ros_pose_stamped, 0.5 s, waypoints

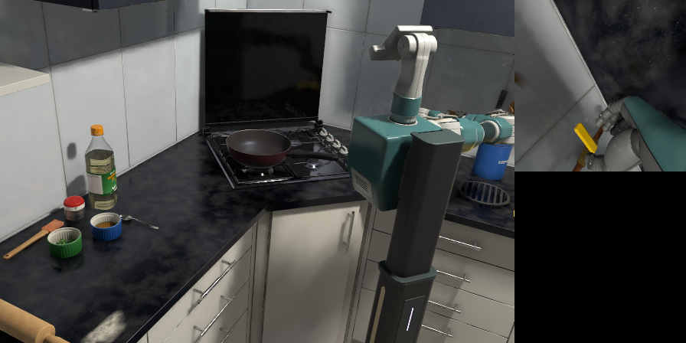R 620 -526 1061, 92 -37 15, 7 -22 -97, 42, tips 15 19 125, 21 75 125, 4 75 125, -12 76 122, -28 78 109. Base. Camera -959 839 1751, 82 -35 -45, -36 -93 6
pose: {position: {x: 0.6195, y: -0.5264, z: 1.0609}, orientation: {x: -0.412, y: 0.507, z: -0.664, w: 0.363}}
gripper: {position: 0.0417}
thumb: {thumb_x: 0.0150, thumb_y: 0.0185, thumb_z: 0.1247}
index: {index_x: 0.0209, index_y: 0.0753, index_z: 0.1252}
middle: {middle_x: 0.0041, middle_y: 0.0753, middle_z: 0.1249}
ring: {ring_x: -0.0121, ring_y: 0.0760, ring_z: 0.1221}
little: {little_x: -0.0279, little_y: 0.0776, little_z: 0.1089}
base: {forward: 0.0000, left: 0.0000, turn_left: 0.000}

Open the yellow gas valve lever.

pose: {position: {x: 0.6461, y: -0.5576, z: 1.0607}, orientation: {x: -0.381, y: 0.511, z: -0.662, w: 0.394}}
gripper: {position: 0.0421}
thumb: {thumb_x: 0.0151, thumb_y: 0.0181, thumb_z: 0.1239}
index: {index_x: 0.0209, index_y: 0.0753, index_z: 0.1251}
middle: {middle_x: 0.0041, middle_y: 0.0754, middle_z: 0.1249}
ring: {ring_x: -0.0121, ring_y: 0.0758, ring_z: 0.1221}
little: {little_x: -0.0278, little_y: 0.0775, little_z: 0.1089}
